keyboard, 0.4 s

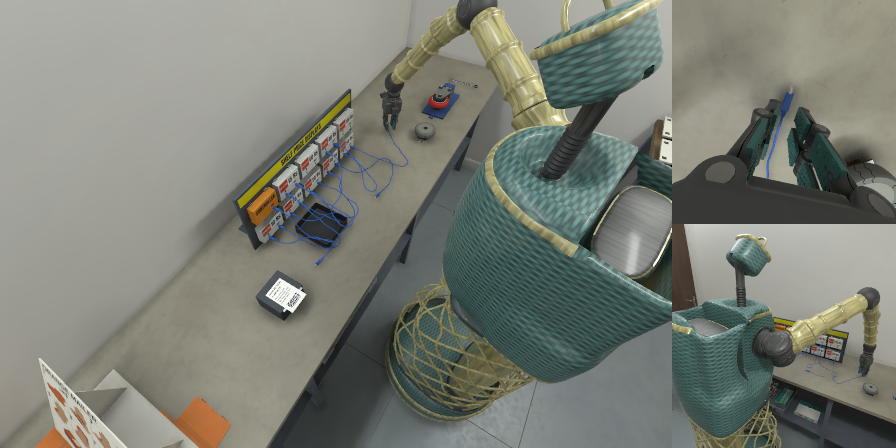R 224 1062 1384, 0 100 5, 97 -1 23, 23. Base. Camera 1912, -3 81 59, 100 4 0

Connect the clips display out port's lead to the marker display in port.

> a1 f27
